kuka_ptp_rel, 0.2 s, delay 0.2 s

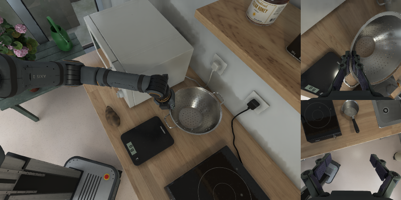R joints 47 5 84 16 -107 156, 663 -204 341, 38 19 -90, 48 -88 2, 106. L joints 6 41 92 30 -81 -79, 514 472 123, 28 19 -94, 94 14 31, 5. Torso joints 929. Camera 506 117 833, -12 45 -88, 97 25 0

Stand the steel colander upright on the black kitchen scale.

L: PTP_REL {A1 0.34, A2 1.09, A3 1.10, A4 1.04, A5 -1.20, A6 0.63}
L: GRIP(0.0)
